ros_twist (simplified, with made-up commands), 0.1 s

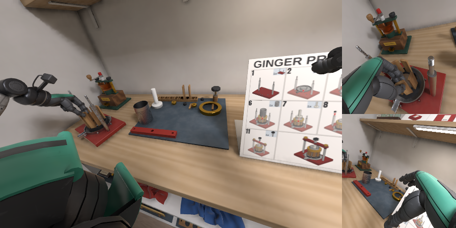R 374 1 272, -4 64 -77, 49 68 54, 96, tips 15 -12 123, 21 106 124, 4 106 125, -13 107 122, -28 104 102. L 155 694 133, 22 -11 -97, -54 -84 -3, 3, tips 15 -38 124, 24 -56 125, 7 -56 125, -10 -43 56, -22 -42 51. Base. Head 46 26. Camera 169 66 367, 51 64 -57, 70 -70 -17

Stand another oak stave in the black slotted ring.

right_twist: {linear: {x: 0.000, y: 0.000, z: 0.000}, angular: {x: 0.00, y: 0.00, z: 0.00}}
right_gripper: {position: 0.096}
right_thumb: {thumb_x: 0.000, thumb_y: 0.000, thumb_z: 0.000}
right_index: {index_x: 0.000, index_y: 0.000, index_z: 0.000}
right_middle: {middle_x: 0.000, middle_y: 0.000, middle_z: 0.000}
right_ring: {ring_x: 0.000, ring_y: 0.000, ring_z: 0.000}
right_little: {little_x: 0.000, little_y: 0.000, little_z: 0.000}
left_twist: {linear: {x: 0.000, y: 0.000, z: -0.003}, angular: {x: 0.00, y: 0.00, z: 0.00}}
left_gripper: {position: 0.000}
left_thumb: {thumb_x: 0.000, thumb_y: 0.000, thumb_z: 0.000}
left_index: {index_x: 0.000, index_y: 0.000, index_z: 0.000}
left_middle: {middle_x: 0.000, middle_y: 0.000, middle_z: 0.000}
left_ring: {ring_x: 0.000, ring_y: 0.000, ring_z: 0.000}
left_little: {little_x: 0.000, little_y: 0.000, little_z: 0.000}
cmd_vel: {linear: {x: 0.000, y: 0.000}, angular: {z: 0.00}}
head: {pan: 0.00, tilt: 0.00}
